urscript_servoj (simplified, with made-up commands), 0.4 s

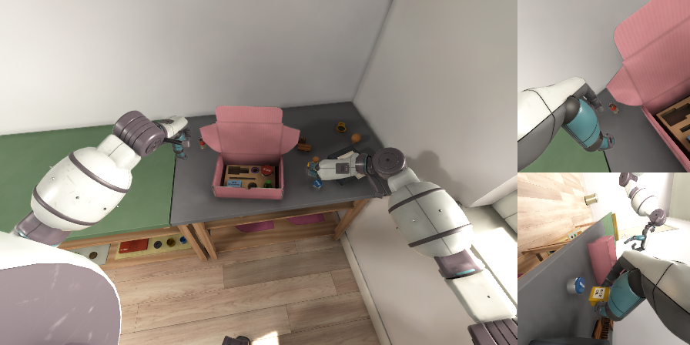R joints 34 33 -33 94 90 -58 -112, 664 -58 67, 58 42 -69, -46 87 15, 18, tips 22 30 153, 23 84 155, 9 55 80. L joints 7 48 -2 125 21 -73 40, 576 399 154, 17 4 -98, -96 -21 -18, 34, tips 21 -20 154, 22 -95 155, 9 -54 93. Torso joints 559. Base. Camera 114 18 711, 59 15 -79, 25 -97 0
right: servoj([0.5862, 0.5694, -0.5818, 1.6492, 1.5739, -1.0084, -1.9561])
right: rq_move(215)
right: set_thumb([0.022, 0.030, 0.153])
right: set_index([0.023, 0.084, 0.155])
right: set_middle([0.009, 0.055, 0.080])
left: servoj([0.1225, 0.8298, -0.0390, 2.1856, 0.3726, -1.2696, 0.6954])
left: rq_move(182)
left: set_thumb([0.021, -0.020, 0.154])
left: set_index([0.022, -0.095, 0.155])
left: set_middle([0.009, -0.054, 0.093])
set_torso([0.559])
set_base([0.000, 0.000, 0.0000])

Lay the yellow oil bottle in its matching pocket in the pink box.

right: servoj([0.5383, 0.6022, -0.5475, 1.8288, 1.4934, -0.9211, -1.5173])
right: rq_move(248)
right: set_thumb([0.022, 0.041, 0.151])
right: set_index([0.024, 0.075, 0.153])
left: set_thumb([0.021, -0.021, 0.154])
left: set_middle([0.009, -0.054, 0.092])
set_base([0.000, 0.000, 0.0001])
